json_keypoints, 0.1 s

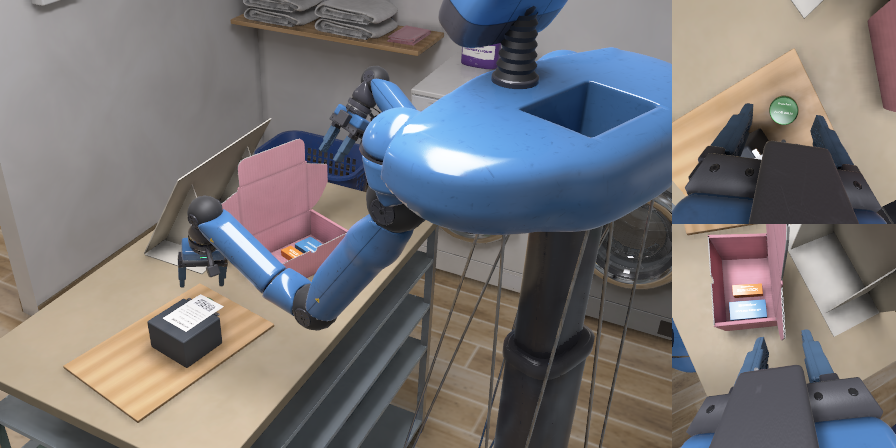R 718 -157 230, 11 58 -81, 98 6 18, 47. L 613 328 94, 29 -3 -96, -47 -87 -11, 80. Base. Camera -755 1046 1169, 66 -54 -52, -64 -77 -1
{"right": {"points": [704.5, -226.4, 326.6, 685.4, -158.8, 223.7, 751.0, -154.6, 236.0]}, "left": {"points": [578.1, 331.7, 208.7, 589.3, 284.1, 88.4, 636.4, 371.2, 99.6]}, "base": [0.0, 0.0, 0.000]}

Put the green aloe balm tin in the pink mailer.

{"right": {"points": [704.4, -226.0, 326.7, 685.3, -158.5, 223.8, 751.0, -154.3, 236.1]}, "left": {"points": [588.7, 334.7, 190.7, 588.7, 289.3, 70.1, 633.8, 371.2, 75.6]}, "base": [-0.1, 0.1, 0.000]}
